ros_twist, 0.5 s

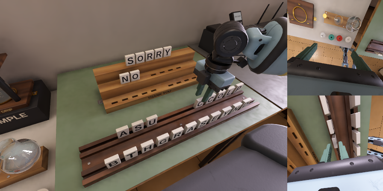R 412 -366 942, 1 0 -100, -100 1 -1, 24. L 402 381 1117, 0 0 -100, 0 -100 0, 110. Base. Head -24 46. Camera 195 -33 1291, 63 -28 -72, -41 -91 0

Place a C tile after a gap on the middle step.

right_twist: {linear: {x: -0.001, y: -0.001, z: -0.066}, angular: {x: 0.00, y: 0.00, z: 0.00}}
right_gripper: {position: 0.000}
left_twist: {linear: {x: 0.000, y: 0.000, z: 0.000}, angular: {x: 0.00, y: 0.00, z: 0.00}}
left_gripper: {position: 0.110}
cmd_vel: {linear: {x: 0.000, y: 0.000}, angular: {z: 0.000}}
head: {pan: 0.00, tilt: 0.00}
